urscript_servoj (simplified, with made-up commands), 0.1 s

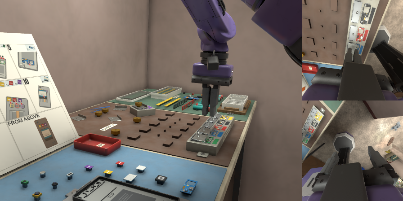R joints 151 68 69 122 1 -139 109, 331 -257 310, 1 0 -100, 0 -100 0, 94. L joints 132 27 49 117 -43 -70 32, 412 94 81, 1 0 -100, -83 -55 -1, 8. Torso joints 687. Base. Camera -95 591 252, 83 -52 -21, -52 -85 3
right: servoj([2.6317, 1.1814, 1.2063, 2.1277, 0.0239, -2.4249, 1.9105])
right: rq_move(0)
left: servoj([2.3022, 0.4760, 0.8480, 2.0463, -0.7500, -1.2188, 0.5508])
left: rq_move(232)
set_torso([0.687])
set_base([0.000, 0.000, 0.0000])

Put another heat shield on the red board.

right: servoj([2.6294, 1.1803, 1.2056, 2.1251, 0.0229, -2.4247, 1.9088])
left: servoj([2.2990, 0.4741, 0.8481, 2.0398, -0.7389, -1.2272, 0.5461])
left: rq_move(230)
set_base([0.044, 0.000, -0.0065])
